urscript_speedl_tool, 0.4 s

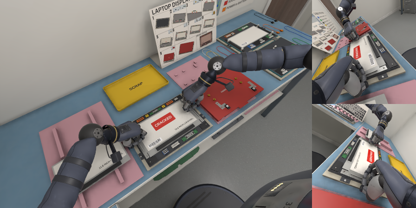R 128 636 412, -2 99 -15, -90 -8 -43, 0, tips 18 39 105, 19 54 106, 6 43 66, -10 40 60, -21 39 54. L -103 636 259, 14 99 -5, -75 8 -65, 0, tips 18 -38 105, 19 -53 107, 6 -44 66, -10 -40 59, -21 -40 53. Base. Camera 634, -4 82 58, 100 5 0

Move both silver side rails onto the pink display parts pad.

speedl(in_tool([0.000, 0.001, -0.008, 0.00, 0.00, 0.00]), a=5) # right
rq_move(255) # right
set_thumb([0.000, 0.000, 0.000]) # right
set_index([0.000, 0.000, 0.000]) # right
set_middle([0.000, 0.003, -0.004]) # right
set_ring([0.001, 0.002, -0.003]) # right
set_little([-0.002, 0.004, -0.005]) # right
speedl(in_tool([0.000, 0.000, -0.007, 0.00, 0.00, 0.00]), a=5) # left
rq_move(255) # left
set_thumb([0.000, -0.003, -0.002]) # left
set_index([0.000, 0.003, 0.001]) # left
set_middle([0.000, -0.003, -0.004]) # left
set_ring([0.000, -0.002, -0.004]) # left
set_little([-0.001, -0.003, -0.002]) # left
set_base([0.000, 0.000, 0.000])
